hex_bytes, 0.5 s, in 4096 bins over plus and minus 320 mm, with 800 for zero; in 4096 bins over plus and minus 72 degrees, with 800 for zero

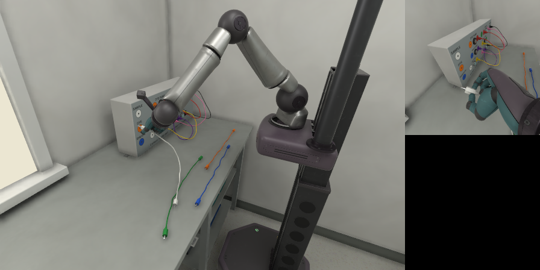R -223 379 764, -66 73 17, 26 0 97, 2, tips 18 35 105, 18 58 107, 6 45 62, -10 43 55, -22 42 51. Base. Camera 1455, 2 45 89, 100 -4 0

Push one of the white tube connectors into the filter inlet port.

95D5585DE7E0878825FFF800800800800800800800800800800800800800800800800800800
